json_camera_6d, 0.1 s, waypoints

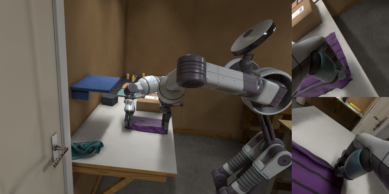R -114 185 1409, -8 99 15, -5 14 -99, 0, tips 21 46 155, 31 63 155, 5 58 153. L 134 205 1398, -9 99 13, -7 13 -99, 0, tips 21 -47 154, 30 -64 155, 6 -59 154. Base. Camera 1509, 7 -95 -32
{"right": {"position": [-0.114, 0.185, 1.409], "rotation": [0.995, 0.088, -0.038, -0.051, 0.145, -0.988], "gripper": 0.000, "thumb": [0.021, 0.046, 0.155], "index": [0.031, 0.063, 0.155], "middle": [0.005, 0.058, 0.153]}, "left": {"position": [0.134, 0.205, 1.398], "rotation": [0.994, 0.096, -0.053, -0.066, 0.129, -0.989], "gripper": 0.000, "thumb": [0.021, -0.047, 0.154], "index": [0.030, -0.064, 0.155], "middle": [0.006, -0.059, 0.154]}, "base": [0.000, 0.000, 0.000]}

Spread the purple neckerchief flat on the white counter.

{"right": {"position": [-0.114, 0.189, 1.418], "rotation": [0.995, 0.088, -0.038, -0.055, 0.198, -0.979], "gripper": 0.000, "thumb": [0.025, 0.082, 0.140], "index": [0.028, 0.041, 0.146], "middle": [0.007, 0.051, 0.149]}, "left": {"position": [0.134, 0.211, 1.408], "rotation": [0.994, 0.096, -0.053, -0.070, 0.184, -0.980], "gripper": 0.000, "thumb": [0.025, -0.080, 0.140], "index": [0.029, -0.042, 0.146], "middle": [0.007, -0.051, 0.149]}, "base": [0.000, 0.000, 0.000]}
